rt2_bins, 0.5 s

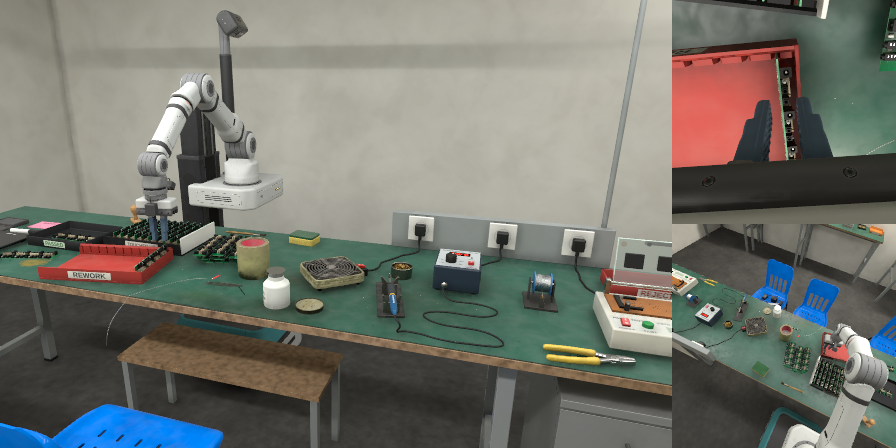R 128 -631 89, 0 -1 -100, 98 21 0, 20. Base. Camera 1101 -1786 569, -31 90 -30, 95 33 0

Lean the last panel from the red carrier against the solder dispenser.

0 128 127 104 128 128 128 208 128 128 128
